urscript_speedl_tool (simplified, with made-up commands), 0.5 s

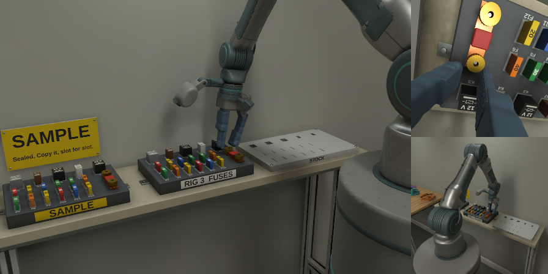R 41 443 1187, -15 99 -7, -89 -17 -43, 25. Base. Camera 489, -1 34 94, 100 2 0

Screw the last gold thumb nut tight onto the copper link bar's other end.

speedl(in_tool([0.072, 0.005, -0.002, 0.00, 0.00, 0.00]), a=5)
rq_move(185)
set_base([0.000, -0.001, -0.002])
